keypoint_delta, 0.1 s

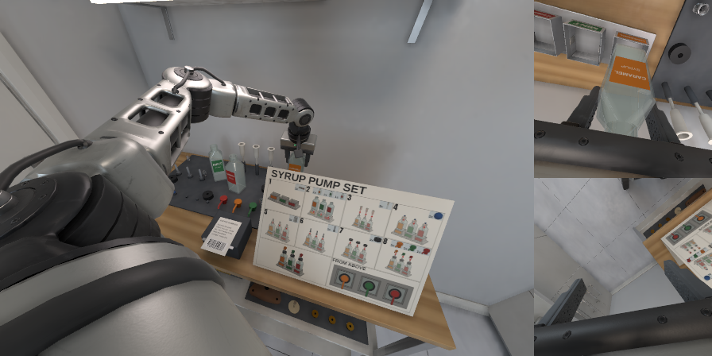R 434 114 -48, 0 100 0, -71 0 70, 110. L 113 376 554, 10 96 27, -94 0 35, 59. Base. Head 44 40. Camera 546, 0 64 77, 100 0 0

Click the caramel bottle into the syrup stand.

R500500500 L500518499509500497491500503 B500500500 E499500
